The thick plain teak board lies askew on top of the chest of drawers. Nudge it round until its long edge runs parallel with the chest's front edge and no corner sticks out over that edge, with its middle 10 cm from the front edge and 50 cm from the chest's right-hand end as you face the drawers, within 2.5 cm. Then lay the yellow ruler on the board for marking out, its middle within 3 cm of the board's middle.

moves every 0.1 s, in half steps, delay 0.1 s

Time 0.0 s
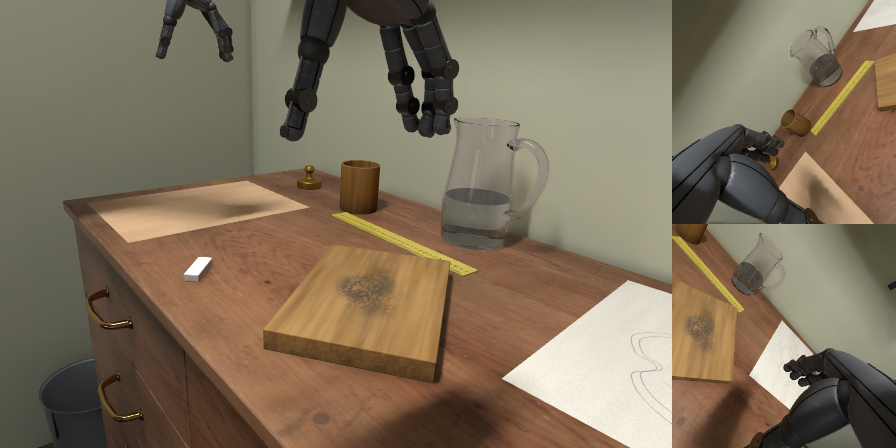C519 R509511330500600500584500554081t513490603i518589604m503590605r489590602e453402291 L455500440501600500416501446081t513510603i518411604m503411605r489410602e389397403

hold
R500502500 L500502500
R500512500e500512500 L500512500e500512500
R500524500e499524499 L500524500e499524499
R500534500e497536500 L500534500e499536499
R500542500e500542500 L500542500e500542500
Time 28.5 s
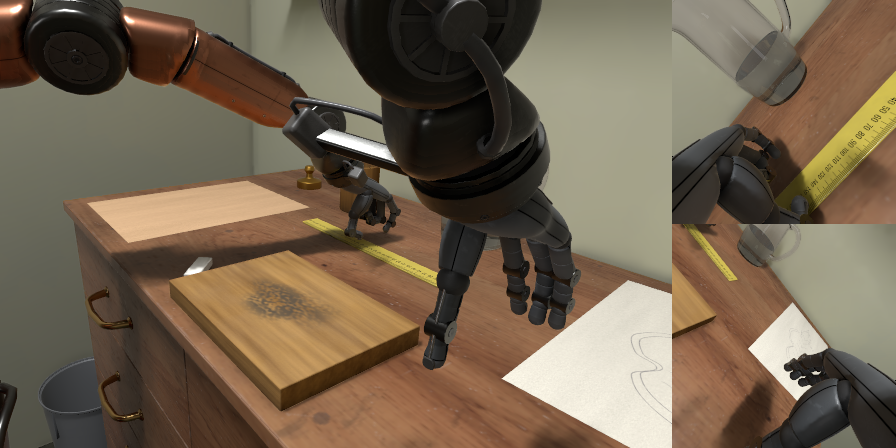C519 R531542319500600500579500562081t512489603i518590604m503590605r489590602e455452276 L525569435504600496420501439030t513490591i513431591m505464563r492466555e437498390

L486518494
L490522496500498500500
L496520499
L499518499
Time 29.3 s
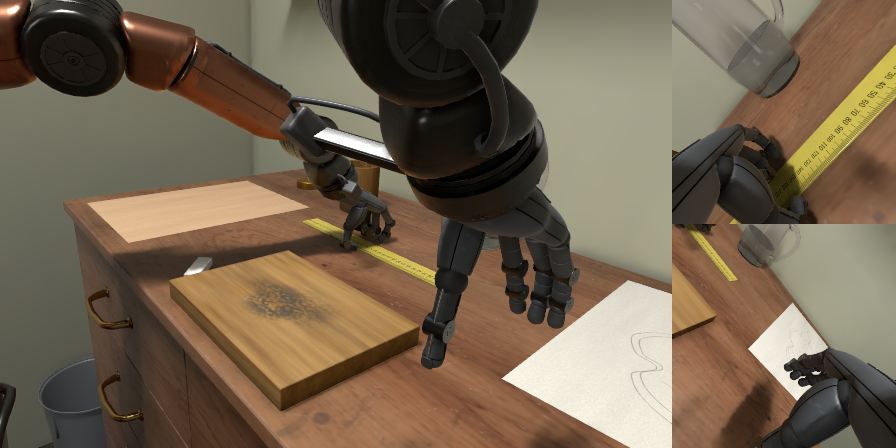C519 R530542319500600500579500562081t512489603i518590604m503590605r489590602e455452276 L523573434505600496421501439030t512490591i513431591m505464563r492466555e437498389

Lt500501500
Lt501498500i500503500
L499510501t502494500i500505501
L499504501t501495500
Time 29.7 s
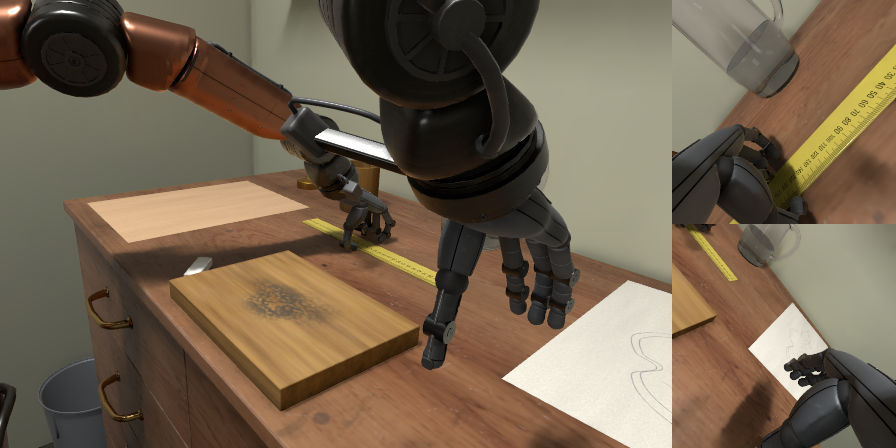C519 R530542319500600500579500562081t512489603i518590604m503590605r489590602e455452276 L523573434504600496421501439028t512489591i513433591m505464563r492466555e437499389

Lt501494500i500505500
Li501505500
L497502500i501505500
Li501505500
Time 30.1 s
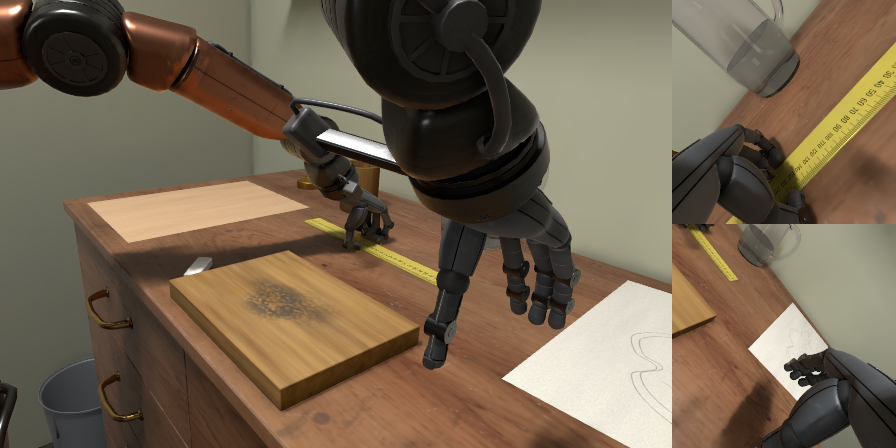C519 R531542319500600500579500562081t512489603i518590604m503590605r489590602e455452276 L523573434504600496421501439020t513484591i514438591m505464563r492466555e437498389

Lt501499500i500501500
Lt500501499i500502499m500500499
Lt500498499i500503499m500500498r500500498
Lm500500497
Lt500496499i501505499m500500497r500500497
Lm500500497
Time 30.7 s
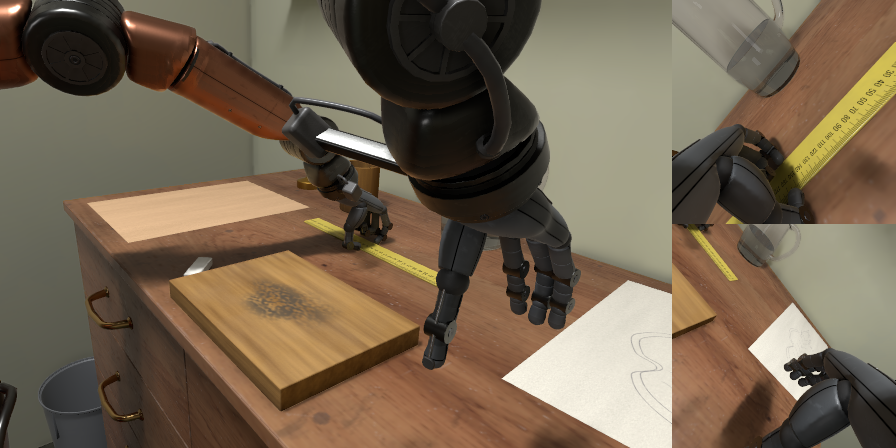C519 R531542319500600500579500562081t512489603i518590604m503590605r489590602e455452276 L523573434504600496421501439019t513483590i514440591m505464560r492466553e437498389

Lt500497499m500500497r500500498
Lr500500498
hold
L500502500m500499498r500499498
hold
L500498500
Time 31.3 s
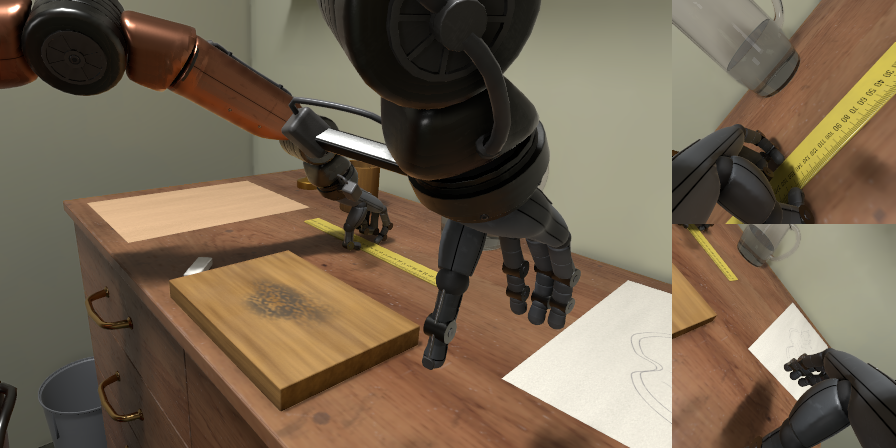C519 R531542319500600500579500562081t512489603i518590604m503590605r489590602e455452276 L523573434504600496421501439019t514483591i514440591m505463556r492465550e437498389

L500492500
L500484500
L500478500t500497499i501506498m500500499r500499499
L500476500
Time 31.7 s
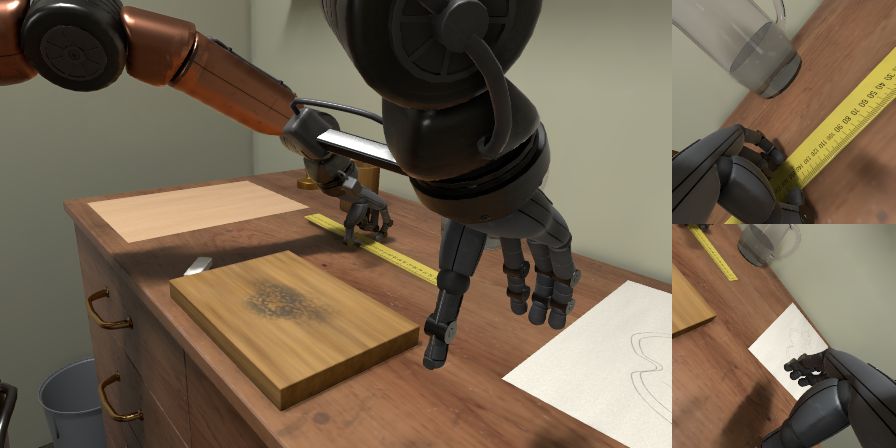C519 R531542319500600500579500562081t512489603i518590604m503590605r489590602e455452276 L523571434504600496421501439019t514483591i514440592m505463555r492465549e437496389

L500474500
L500478500m500500498r500499498
hold
hold
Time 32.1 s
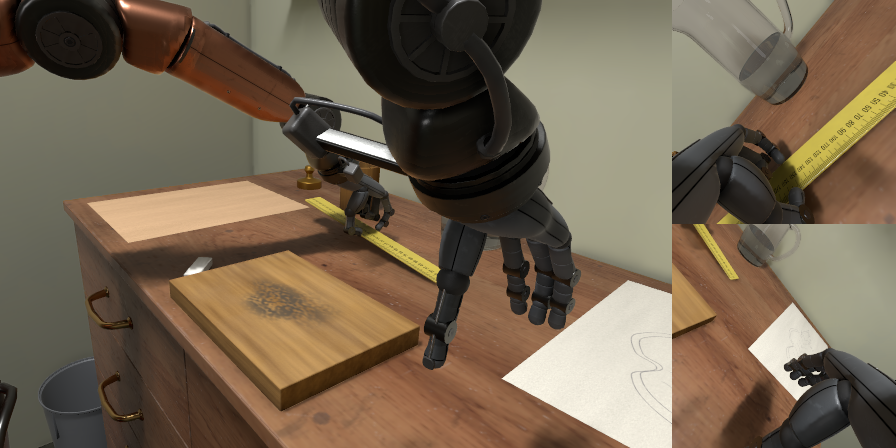C519 R531542319500600500579500562081t512489603i518590604m503590605r489590602e455452276 L523567434504600496421501439019t514483591i515440592m506462553r492464547e437494389

hold
L497484497
L493468487
L482454462
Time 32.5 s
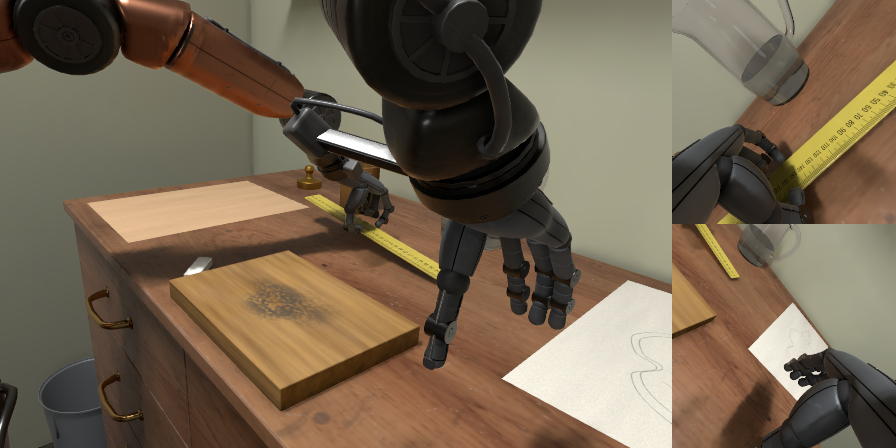C519 R531542319500600500579500562081t512489603i518590604m503590605r489590602e455452276 L522564433504600496421501439019t514483591i515440592m506463553r492463547e436491388

L468448436
L458454418
L455470412
L455482409
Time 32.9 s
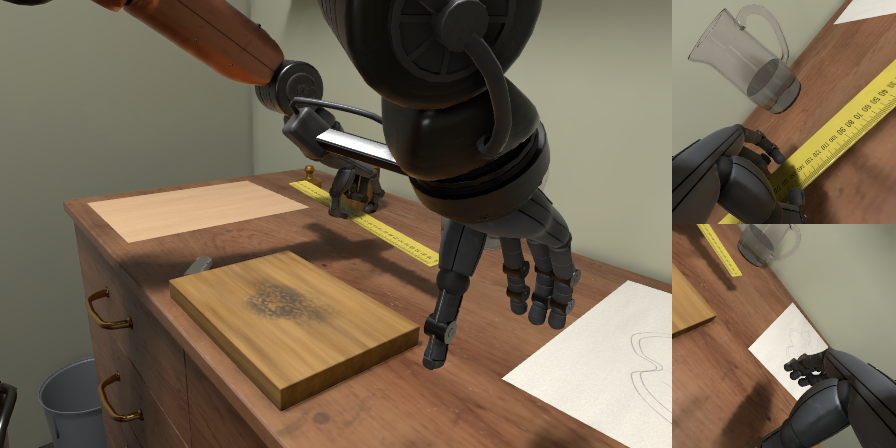C519 R531542319500600500579500562081t512489603i518590604m503590605r489590602e455452276 L514555416505600496421501439019t514483591i515440592m506463553r492463547e431474373

L455490406
L454498405
L454504408
L454512411
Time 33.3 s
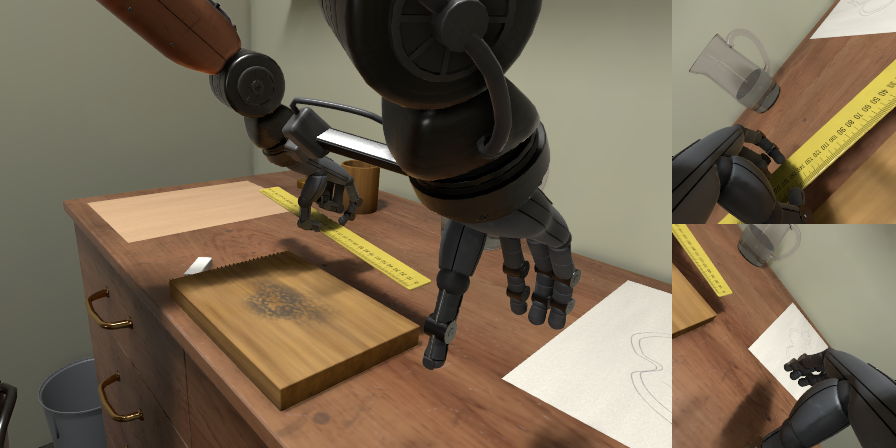C519 R531542319500600500579500562081t512489603i518590604m503590605r489590602e455452276 L504554396505600496421501439019t514483591i515440592m506463553r492463547e423466357

L455520412
L462532422
L469540438
L481540460
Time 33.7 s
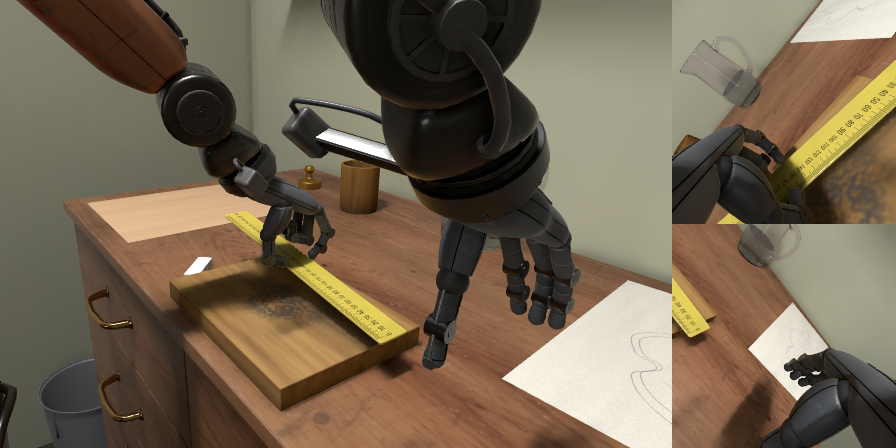C519 R531542319500600500579500562081t512489603i518590604m503590605r489590602e455452276 L496560380504600496421501439019t514483591i515440592m506463553r492463547e419465346

L490534482
L496524493
L499514499
L500508500
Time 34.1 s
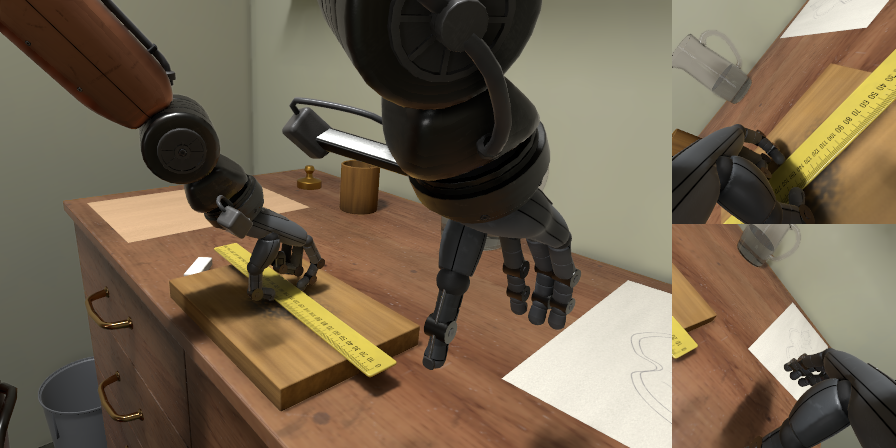C519 R531542319500600500579500562081t512489603i518590604m503590605r489590602e455452276 L494567376504600496421501439019t514483591i515440592m506463553r492463547e420469342

L500506500
L500504500
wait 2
L500500500
Lt500499499i500502499
L500498500t500501500i500499500
L500496500t500503500i500497500
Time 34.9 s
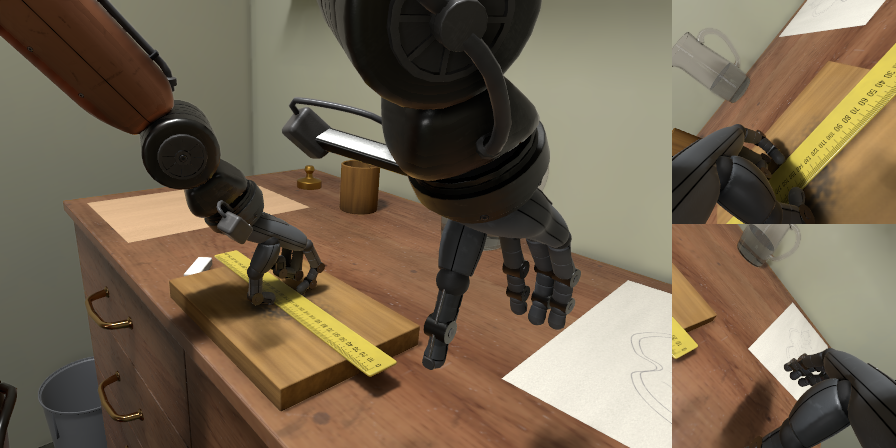C519 R531542319500600500579500562081t512489603i518590604m503590605r489590602e455452276 L494567376504600496421501439019t514483591i514440592m506463553r492463547e420469342

L499492501t499505500i499495500
L499486501t498506500i499492500m500501504r500501503
L497472503m500501506r500502505
L494456506t500503500i499496500m500501507r500502505
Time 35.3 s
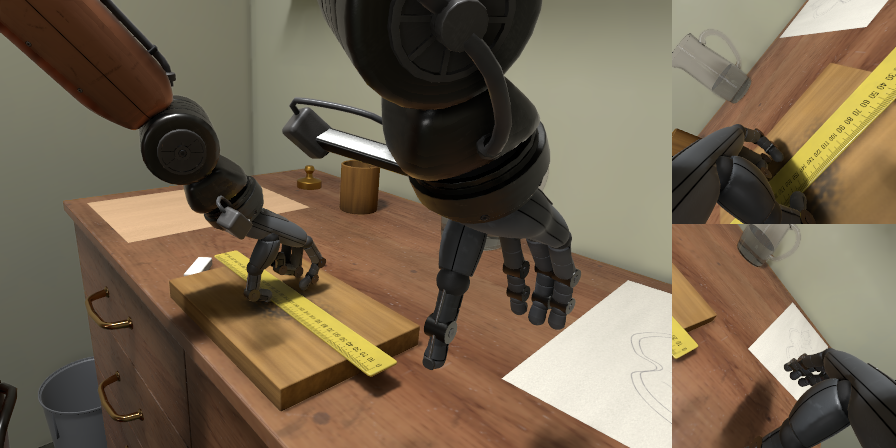C519 R531542319500600500579500562081t512489603i518590604m503590605r489590602e455452276 L494565376504600496421501439028t513489591i514434592m506463555r492464548e419467342

L481436518m500500505r500501505
L464422535m500500504r500501504
L449428548
L440440556
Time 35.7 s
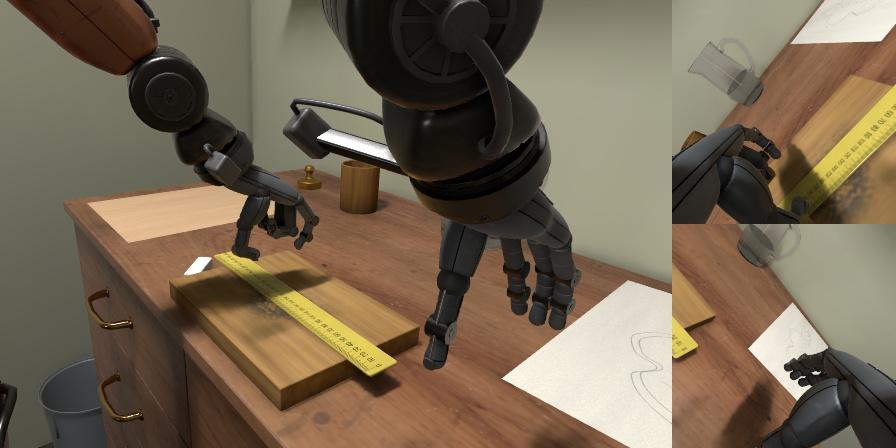C519 R531542319500600500579500562081t512489603i518590604m503590605r489590602e455452276 L489551382504600496421501439030t513491591i513431592m506464562r492466554e410455347

L436452563
L433462566
L436470563
L444478552
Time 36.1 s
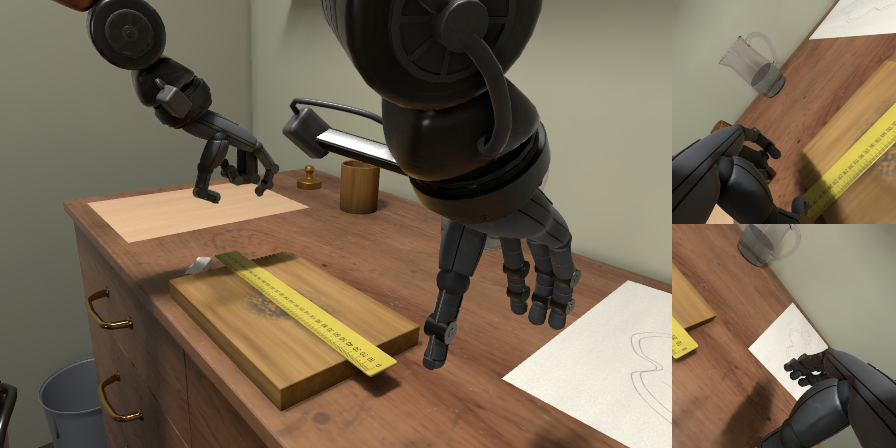C519 R531542319500600500579500562081t512489603i518590604m503590605r489590602e455452276 L474541396504600496421501439030t513491591i513431592m506464562r492466555e400443359

L460486536
L476494521
L490498510
hold
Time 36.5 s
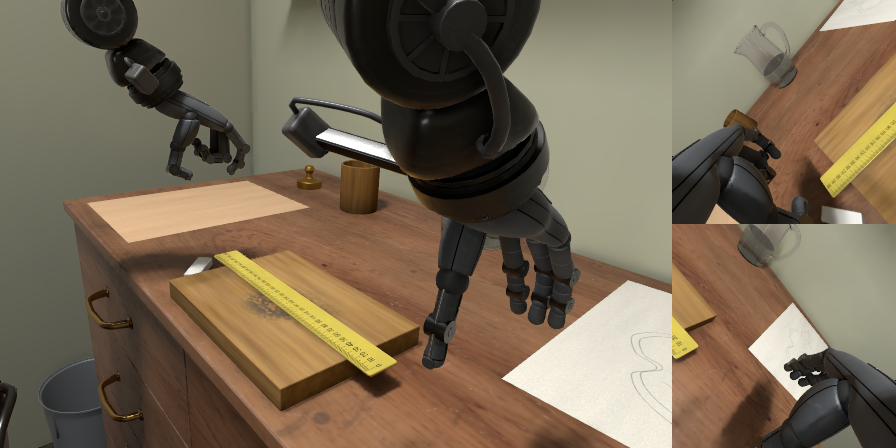C519 R531542319500600500579500562081t512489603i518590604m503590605r489590602e455452276 L467538403504600496421501439030t513491591i513431592m506464562r492466555e395440365

hold
L500498500
hold
hold
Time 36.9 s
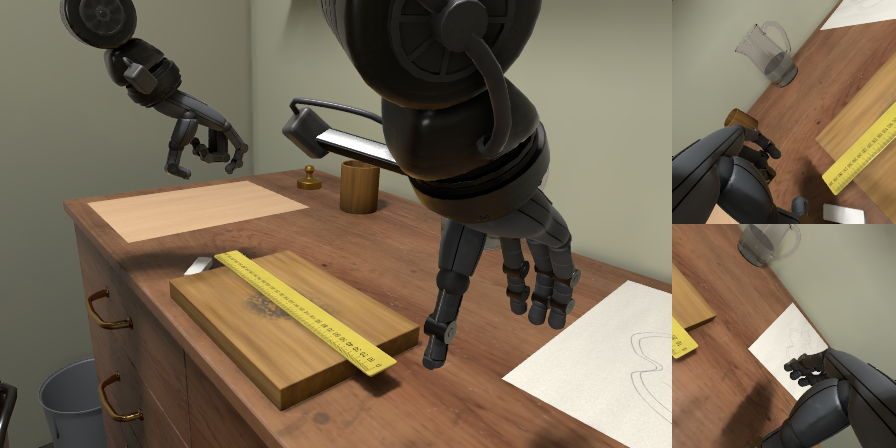C519 R531542319500600500579500562081t512489603i518590604m503590605r489590602e455452276 L467538403504600496421501439030t513491591i513431592m506464562r492466555e395440364

L500500500
hold
hold
hold
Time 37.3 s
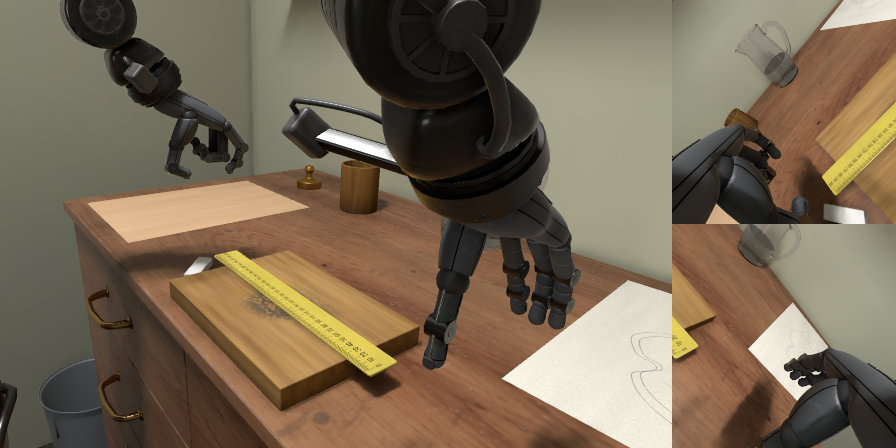C519 R531542319500600500579500562081t512489603i518590604m503590605r489590602e455452276 L467538403504600496421501439030t513491591i513431592m506464562r492466555e395440364

done
